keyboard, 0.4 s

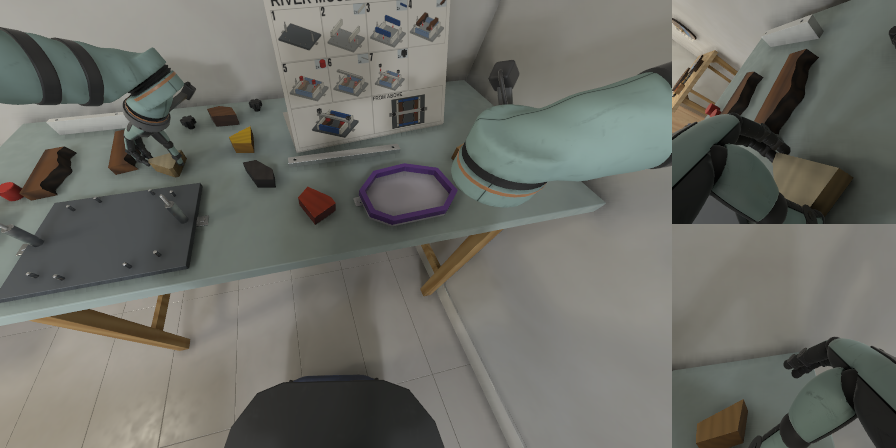R 275 224 303, 13 57 81, 99 0 -15, 81, tips 13 -10 103, 18 89 104, 3 90 105. L -388 342 412, 0 100 0, 100 0 -9, 58, tips 13 -4 105, 18 -73 106, 3 -74 105. Base. Camera 367, 0 82 57, 100 -1 0

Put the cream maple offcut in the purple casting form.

L> r5 x19 thumb 0 -15 -1 index 0 7 -1 middle 0 3 -1
